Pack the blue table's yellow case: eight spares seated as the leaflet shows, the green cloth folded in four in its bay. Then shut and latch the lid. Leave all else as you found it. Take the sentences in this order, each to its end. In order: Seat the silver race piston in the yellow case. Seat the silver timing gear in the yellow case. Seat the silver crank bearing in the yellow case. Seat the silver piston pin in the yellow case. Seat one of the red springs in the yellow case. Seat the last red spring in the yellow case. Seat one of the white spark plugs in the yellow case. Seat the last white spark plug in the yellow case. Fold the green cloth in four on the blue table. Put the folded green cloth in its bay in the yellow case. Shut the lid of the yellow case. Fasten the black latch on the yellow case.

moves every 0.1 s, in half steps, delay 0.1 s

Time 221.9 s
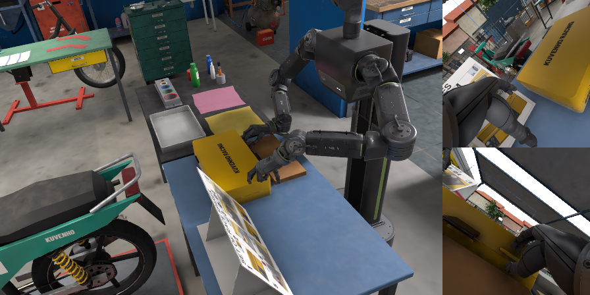C535 R503732592429559461443420484033t513517605i520562605m506564605r492534555l482533550e552704685 L513710497491600501599509491081t512511603i520411604m506411605r492466555l482467550e612665477

R515444478499498503500t500481500i500518500m500517500 L395500588
R513456470500496506500t500483498i499513499m500515499 L389502594
R513468466501494510500t500490498i500509498m500510499 L391504598499498498500
R512478462504492511500m500505500 L393506604499492492500
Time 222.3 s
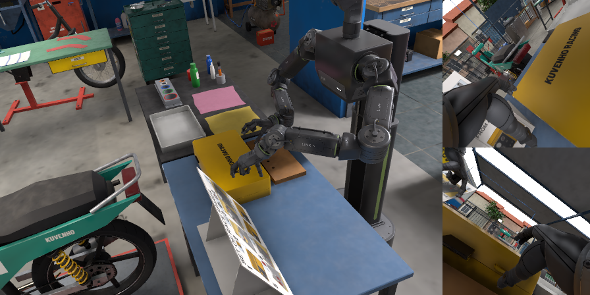C535 R506724589429558461443419483078t513494605i520585605m505585606r492534555l482533550e550703685 L497710510492600501599509491081t512511603i520411604m506411605r492466555l482467550e595671484

R511482460505490513500 L396510607499484479500
R511486458504490511500i500501500 L398512613500478470500
R511488460504490511500 L401516616500472464500
R511490460504490511500 L412516610499472462500
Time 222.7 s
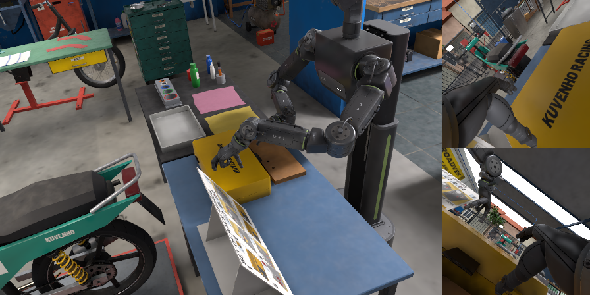C535 R508720582427554459450416479080t513490603i520589604m505590605r492534555l482533550e549705680 L479712526501600502600499498081t512511603i520411604m506411605r492466555l482467550e573672499

R509492461504492511500 L424516597498474465500
R509492459501492510500e486506467 L444520575499480473500
R506492458e489506462 L464530553498486484500
R505494454e489508457 L484540531e471480591
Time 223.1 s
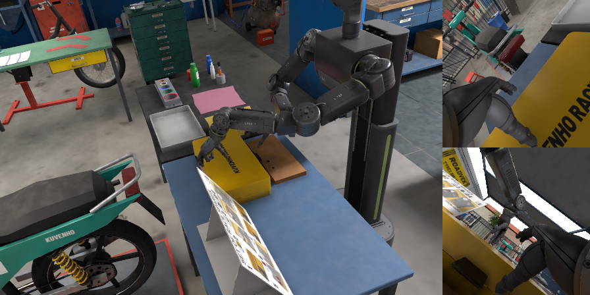C535 R509719575426551456456414475080t513490603i520589604m505590605r492534555l482533550e548706676 L466715542521598503597479512081t512511603i520411604m506411605r492466555l482467550e553666526

R504496452 L496546514e487494553
R504500452 L506540504e500504517
R504500456 L516528503
R503500467 L518516504
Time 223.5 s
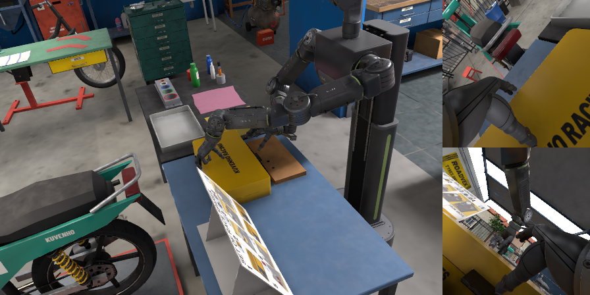C535 R509718568426550455457413475080t513490603i520589604m505590605r492534555l482533550e547708669 L464722547524597503596476515081t512511603i520411604m506411605r492466555l482467550e550664537

hold
hold
L507500502
hold
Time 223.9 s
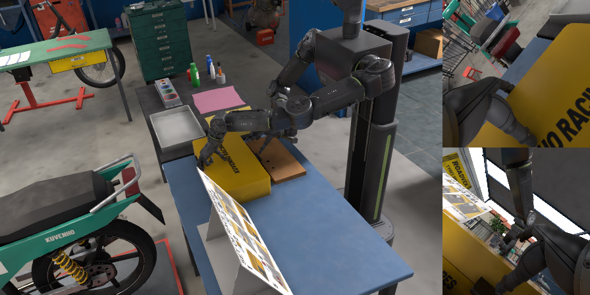C535 R509719564426550455457413474080t513490603i520589604m505590605r492534555l482533550e547709665 L465724547524597503596476515081t512511603i520410604m506411605r492466555l482467550e551666534

hold
R502500499
hold
Li499502501
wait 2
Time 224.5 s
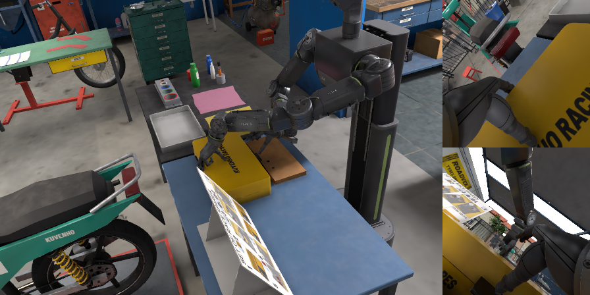C535 R509719564426550455457413474080t513490603i520589604m505590605r492534555l482533550e547709665 L466724547524597503596476515081t512511603i519410604m506411605r492466555l482467550e551666533

Li500503501
hold
R502498499
R501498497
Li501503501
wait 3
R497512499
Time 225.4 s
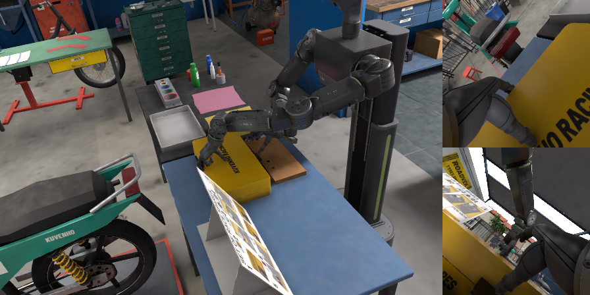C535 R509719563426550455457413474080t513490603i520589604m505590605r492534555l482533550e547709665 L465724547524597503596476515081t512511603i520411604m506411605r492466555l482467550e551666533

R495526498 Li500503501
R492542496
R492546496
R487544494
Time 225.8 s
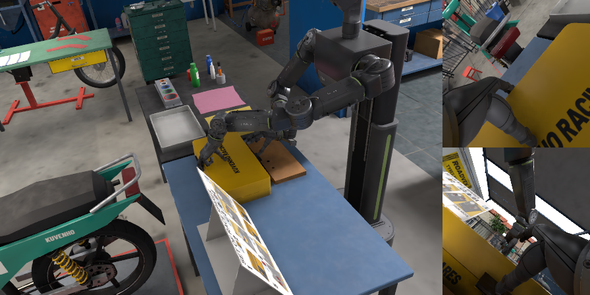C535 R508722563426550455457413475080t513490603i520589604m505590605r492534555l482533550e548710664 L465724547524597503596476515081t512511603i520411604m506411605r492466555l482467550e551666533

R483534493
R478522493
R478512493
R478504493
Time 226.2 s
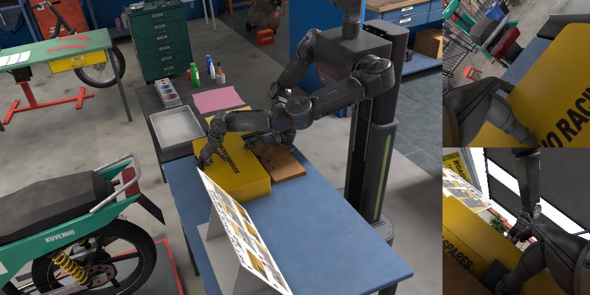C535 R505729562426550455457413474080t513490603i520589604m505590605r492534555l482533550e548710662 L465724547524597503596476515081t512511603i520411604m506411605r492466555l482467550e551666533

R478502493e486492486
R476502492e485492486
R476504492t499505501 Li500505502
R478504493 Li500506502
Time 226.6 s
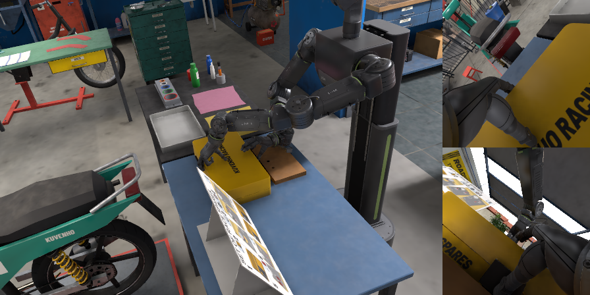C535 R503729561426551455456414474080t514485602i520589604m505590605r492534554l482533550e547710661 L466724547524597503596476516081t512511603i520409604m506411605r492466555l482467550e551666534

Rt498508502r500500502
Rt498509502 Li500509503
Rt497509503 Li500511504
Rt497510503r500500502 Li501512504
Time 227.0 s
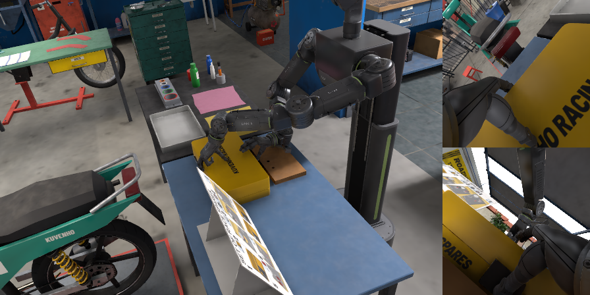C535 R502729561426551456456414474080t514485602i520589604m505590605r492534554l482533550e546709660 L466724547524597503596476516081t512511603i519406602m505409605r492466555l482467550e551666534

Rt497512503 Li501513505
Rt497514503r500500503 Li501514505m500502501
Li501514505
Rt497512503 Li501516505
Rt496511502
Rt496510502 Li501517505m500502500
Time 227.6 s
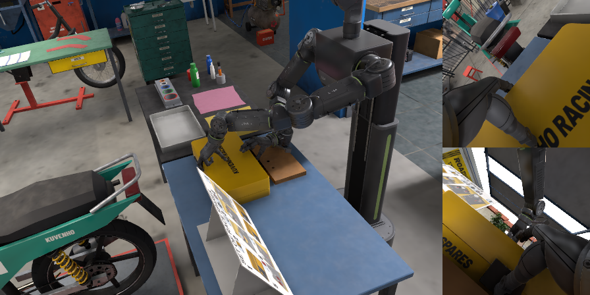C535 R502729561426552456456414474080t514487602i520589604m505590605r492534555l482533550e546709660 L466724547524597503596476516081t512511603i520407603m505410605r492466555l482467550e551666534

R486502496t495509501 Li501517505
Rt495508501 Li501518505
Li501518505
Rt494508501 Li501519505
Li501519505
R489502498t494508501r500499502 Li501520505m500502501
R501502502
R513498506t494508501 L503498503i500521505
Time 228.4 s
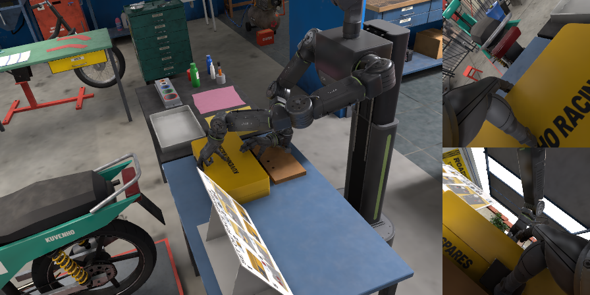C535 R502729561426551456456414474080t513486602i520589604m505590605r492534555l482533550e546709660 L465724547523597504596476516081t512511603i520408603m505410605r492466555l482467550e551666534

R524484508 L496492501
R531468516499500503500 L494478500
R535454528502498499500r500501499 L497454499m500499499e491468510
R537450544506496494500t501499501r500501498 L508430497501504502500i500512502
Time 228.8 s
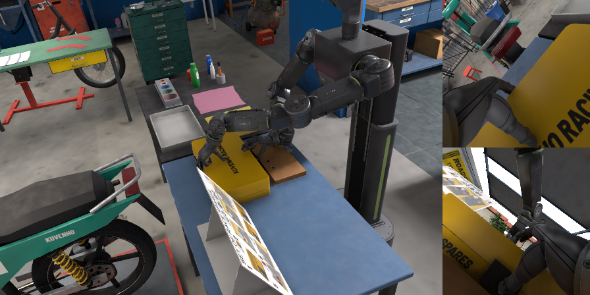C535 R504728562426551456456414474080t508493603i520589604m505590605r492533557l482533550e547710662 L464724546524597504596476516081t512511603i520417606m505412606r492466555l482467550e550665535

R535448570510494486500t504496501e490470580 L529422492501508508500i500508501
R536446591514494478500t505496500e489454601 L555426483500514517500i500505501m500499500
R536446602517492475500e489442612 L586440472500522525500i500489498
R535448600517492475500e493436606 L609454466501528532500i500485497
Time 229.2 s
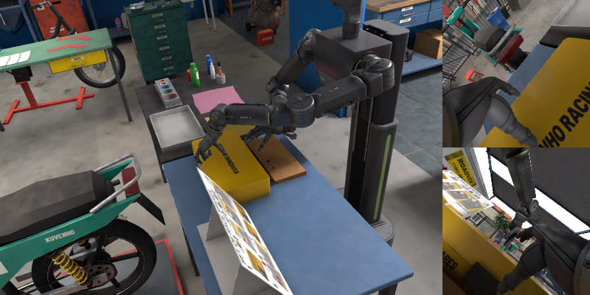C535 R510720572431557456452418469080t511490603i520589604m505590605r492534555l482533550e547706673 L466713545520598503597479513080t512511603i520427608m505411605r492466555l482467550e553661525

R529458581514492480500 L621464464501530534500i500488497
R523468560510496486500 L618468467501530532500i500493498e614520373
R514482533506498492500 L597476474500524525500
R506492517 L570482482500518517500
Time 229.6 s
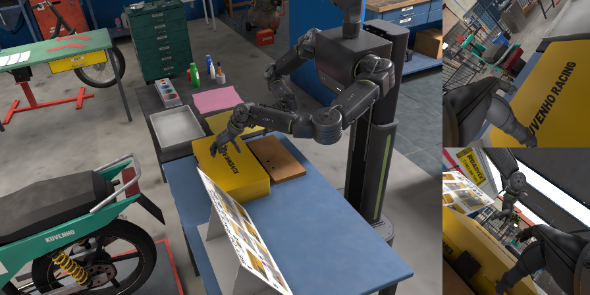C535 R515713586440569459444427461080t513490603i520589604m505590605r492534555l482533550e546697689 L483706540503600500600497497081t512511603i520412605m505410605r492466555l482467550e569662499

R502498506501500497500 L541490490
L518494496501506504500
L506496500
hold
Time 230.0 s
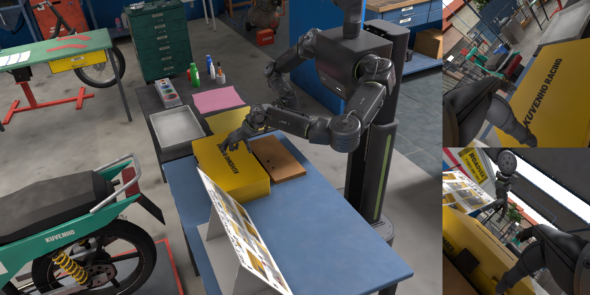C535 R516712588442571460442429460080t513490603i520589604m505590605r492534555l482533550e546695691 L491704538495600500599505490081t512511603i520411604m505410605r492466555l482467550e579664491

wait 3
L502500499
L501500497
hold
hold
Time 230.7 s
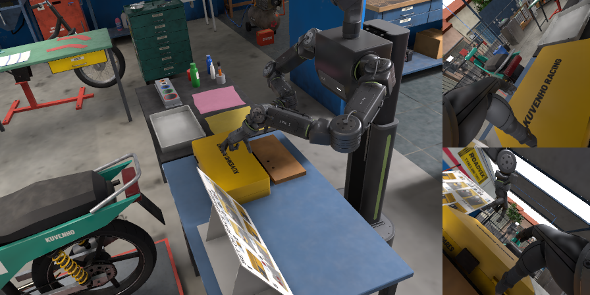C535 R516712588442571460442429460080t513490603i520589604m505590605r492534555l482533550e546695691 L491704537495600501599505489081t512511603i520411604m505410605r492466555l482467550e579664491

hold
L503498501
hold
hold
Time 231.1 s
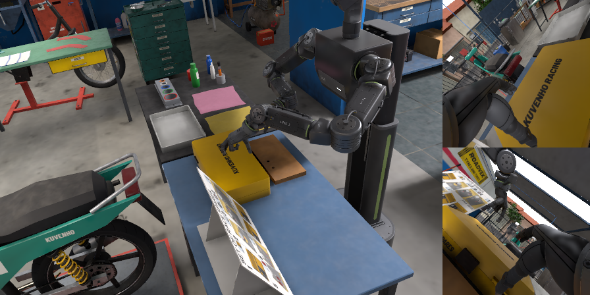C535 R516712588442571460442429460080t513490603i520589604m505590605r492534555l482533550e546695691 L491704537495600501599505489081t512511603i520411604m505410605r492466555l482467550e579664491

hold
hold
hold
hold
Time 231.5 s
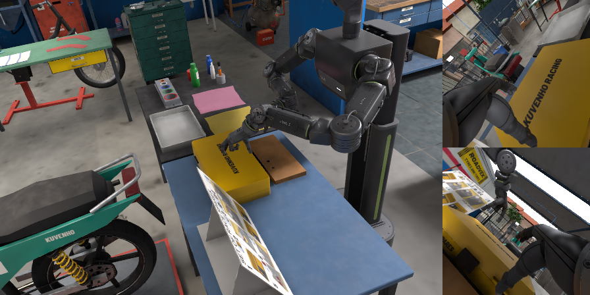C535 R516712588442571460442429460080t513490603i520589604m505590605r492534555l482533550e546695691 L491704537495600501599505489081t512511603i520411604m505410605r492466555l482467550e579664491

done
